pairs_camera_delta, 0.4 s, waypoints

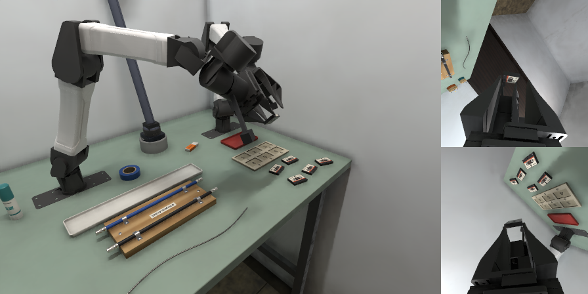R 116 -77 635, 66 20 73, -68 56 47, 32. L 142 -96 684, 15 71 -69, 68 -58 -45, 51. Camera 444, -1 -89 -46

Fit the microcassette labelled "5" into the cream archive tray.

R: position x=+8 y=+8 z=+18 rotation rx=+3.3 ry=+0.7 rz=+6.1 grip=-2 | L: position x=+38 y=-77 z=+28 rotation rx=-1.5 ry=-4.2 rz=-2.7
